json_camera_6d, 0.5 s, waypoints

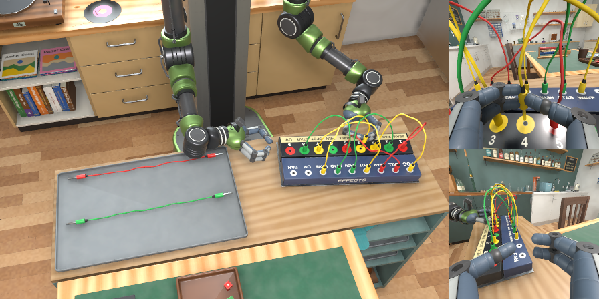R 144 -8 1370, 96 29 -3, -24 72 -65, 23, tips 0 -21 130, 12 19 130, -12 19 131. L 463 -30 1462, 10 86 -49, -99 16 7, 4, tips 0 9 125, 12 -12 130, -12 -12 130. Base. Camera 1269, 0 -59 -81
{"right": {"position": [0.144, -0.008, 1.370], "rotation": [0.162, -0.633, -0.757, -0.238, 0.720, -0.652], "gripper": 0.023, "thumb": [0.000, -0.021, 0.130], "index": [0.012, 0.019, 0.130], "middle": [-0.012, 0.019, 0.131]}, "left": {"position": [0.463, -0.030, 1.462], "rotation": [-0.136, -0.479, -0.867, -0.985, 0.157, 0.067], "gripper": 0.004, "thumb": [0.000, 0.009, 0.125], "index": [0.012, -0.012, 0.130], "middle": [-0.012, -0.012, 0.130]}, "base": [0.000, 0.000, 0.000]}

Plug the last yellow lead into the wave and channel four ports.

{"right": {"position": [0.144, -0.008, 1.370], "rotation": [0.162, -0.633, -0.757, -0.237, 0.720, -0.652], "gripper": 0.023, "thumb": [0.000, -0.021, 0.130], "index": [0.012, 0.020, 0.131], "middle": [-0.012, 0.019, 0.131]}, "left": {"position": [0.462, -0.021, 1.474], "rotation": [-0.131, -0.478, -0.869, -0.986, 0.158, 0.062], "gripper": 0.000, "thumb": [0.000, -0.007, 0.114], "index": [0.012, 0.004, 0.120], "middle": [-0.012, 0.005, 0.119]}, "base": [0.000, 0.000, 0.001]}
